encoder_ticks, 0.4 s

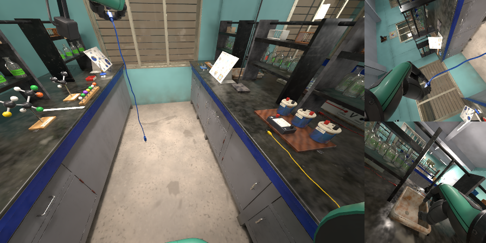R joints -46 19 87 129 13 -73 44, 41 -735 288, 0 -53 -85, -1 -85 53, 16, tips 15 25 125, 15 68 126, 7 44 74, -10 41 66, -22 40 59. L joints 87 34 -42 101 47 -76 -45, 585 128 572, 88 32 -34, -34 94 0, 1, tips 15 -35 124, 16 -58 125, 7 -45 64, -10 -42 57, -22 -42 52. Torso joints 370. Base. Head -8 38. Camera 95 -12 559, 77 -11 -63, -14 -99 0
1520,2269,3035,3512,2201,1219,2548,16,15,25,125,15,68,126,7,44,74,-10,41,66,-22,40,59,3037,2429,1574,3196,2586,1182,1542,1,15,-35,124,16,-58,125,7,-45,64,-10,-42,57,-22,-42,52,370,0,0,2048,1957,2480

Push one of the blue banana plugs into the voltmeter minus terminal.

1520,2270,3034,3511,2201,1219,2548,17,15,25,125,15,68,126,7,44,74,-10,40,66,-21,40,59,3037,2429,1574,3196,2585,1182,1542,0,16,-42,122,17,-51,123,7,-45,63,-10,-42,57,-21,-41,51,370,8,3,2048,1958,2480
